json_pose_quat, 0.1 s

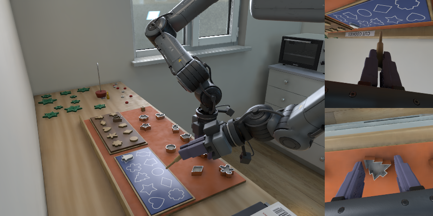R 275 -88 29, 0 0 -100, -6 100 0, 53. L 426 14 131, 64 -59 -49, 68 74 0, 11. Base. Camera 744 485 499, -44 -81 -39, -88 48 -3
{"right": {"position": [0.275, -0.088, 0.029], "rotation": [0.000, 0.029, -1.000, 0.002], "gripper": 0.053}, "left": {"position": [0.426, 0.014, 0.131], "rotation": [0.468, 0.315, 0.805, -0.182], "gripper": 0.011}, "base": [0.000, 0.000, 0.000]}

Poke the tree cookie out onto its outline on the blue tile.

{"right": {"position": [0.275, -0.088, 0.027]}, "left": {"gripper": 0.000}}
